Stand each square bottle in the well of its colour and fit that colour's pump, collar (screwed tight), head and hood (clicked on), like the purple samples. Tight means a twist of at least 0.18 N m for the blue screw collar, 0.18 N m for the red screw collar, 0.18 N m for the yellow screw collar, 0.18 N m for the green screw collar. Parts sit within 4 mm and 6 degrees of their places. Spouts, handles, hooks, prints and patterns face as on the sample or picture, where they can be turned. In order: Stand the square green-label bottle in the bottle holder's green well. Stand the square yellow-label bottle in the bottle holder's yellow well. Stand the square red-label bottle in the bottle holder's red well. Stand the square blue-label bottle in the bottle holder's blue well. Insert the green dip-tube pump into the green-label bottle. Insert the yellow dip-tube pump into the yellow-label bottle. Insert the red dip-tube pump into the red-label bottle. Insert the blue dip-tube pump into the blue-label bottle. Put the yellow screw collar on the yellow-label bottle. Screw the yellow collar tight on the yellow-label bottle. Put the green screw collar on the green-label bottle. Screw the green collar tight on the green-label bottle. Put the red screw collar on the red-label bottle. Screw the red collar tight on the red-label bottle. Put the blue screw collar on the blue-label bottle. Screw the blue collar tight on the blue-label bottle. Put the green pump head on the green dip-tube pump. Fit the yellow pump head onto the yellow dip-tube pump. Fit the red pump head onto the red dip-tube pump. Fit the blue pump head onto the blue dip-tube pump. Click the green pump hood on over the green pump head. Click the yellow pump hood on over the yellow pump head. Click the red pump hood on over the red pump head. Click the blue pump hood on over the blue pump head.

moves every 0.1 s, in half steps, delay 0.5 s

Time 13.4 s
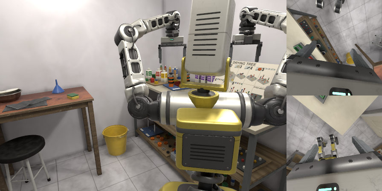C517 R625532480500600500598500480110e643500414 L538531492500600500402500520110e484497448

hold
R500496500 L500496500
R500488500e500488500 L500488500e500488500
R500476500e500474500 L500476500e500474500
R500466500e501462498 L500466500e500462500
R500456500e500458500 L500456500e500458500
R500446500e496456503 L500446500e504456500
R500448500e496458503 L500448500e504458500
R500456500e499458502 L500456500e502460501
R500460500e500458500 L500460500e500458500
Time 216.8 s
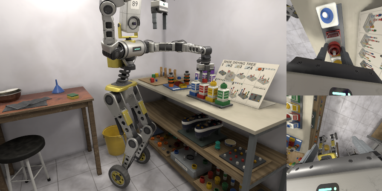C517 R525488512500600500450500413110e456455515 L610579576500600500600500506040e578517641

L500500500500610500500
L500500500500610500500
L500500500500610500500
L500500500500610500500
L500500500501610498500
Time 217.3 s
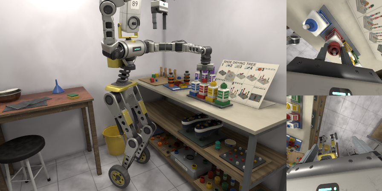C517 R525488512500600500450500413110e456455515 L610579576500600500579500439040e578518641

L500500500501610498500
L500500500500610500500
L502500501500610500500
L502500501500610500500
L502500501501610498500
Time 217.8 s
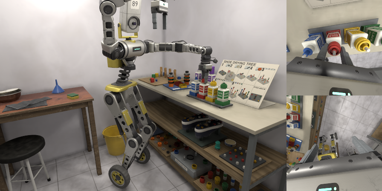C517 R525488512500600500450500413110e456455515 L610579576500600500491500400040e578518641

L500500500501610498500
L499500502501610498500
L501500503500610500500
L502500501500610500500
L502500501500610500500
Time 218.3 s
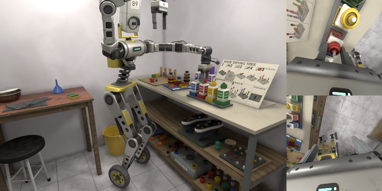C517 R525488512500600500450500413110e456455515 L610579576499600500411499454040e578519640

L500500500500610500500e499494502
L500500500500610500500
L501500498500610500500
L501502498500610500500
L500502500498612499500
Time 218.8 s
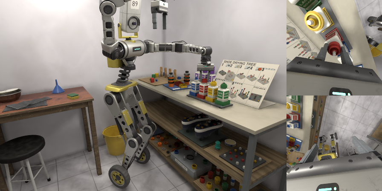C517 R525488512500600500450500413110e456455515 L610579577500600500414500551040e578519640

L500500500498612499500
L500500500500604500500
L500500500500576500500
L500500500500544500510
L500500500500520500500
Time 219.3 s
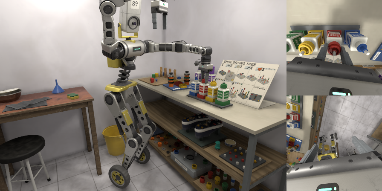C517 R525488512500600500450500413110e456455515 L610579576500600500497500600040e578519640

hold
hold
L500500500500492500500
L500500500500454500500
L500500500500412500500
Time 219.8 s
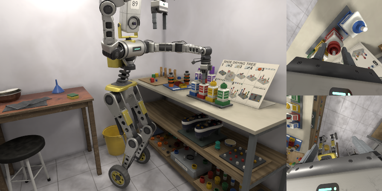C517 R525488512500600500450500413110e456455515 L610579577500600500552500585050e578519641

L500500500500390500500
L500500500500388500500
L500500500500388500500
L500500500500386500500
L500500500500386500500e500494500
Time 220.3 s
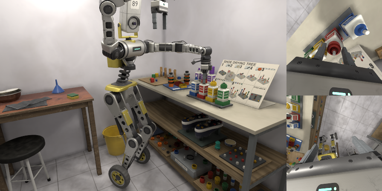C517 R525488512500600500450500413110e456455515 L610579576500600500524500597050e578519641

L500500500500386500500
L500498500500388500500
L500500500500388500500
L500500500500386500500
L500502500500386500500
